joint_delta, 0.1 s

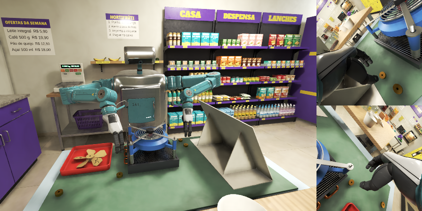R joints 102 36 -84 89 64 -69 45, 647 -158 939, -1 -1 -100, 98 19 -1, 46, tips 15 16 124, 24 77 125, 6 77 125. L joints 121 61 -118 133 52 -61 74, 478 217 882, 0 0 -100, -99 17 1, 43, tips 15 -18 125, 24 -76 125, 6 -76 125. Torso joints 211. Base. Camera 1263 -117 1291, -94 20 -28, 21 98 -1

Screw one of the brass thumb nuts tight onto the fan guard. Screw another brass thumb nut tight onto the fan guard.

R447514479490478583463501t500500500i500500500 L452475495499434463599501i500500500m500500500 T501 B500500500
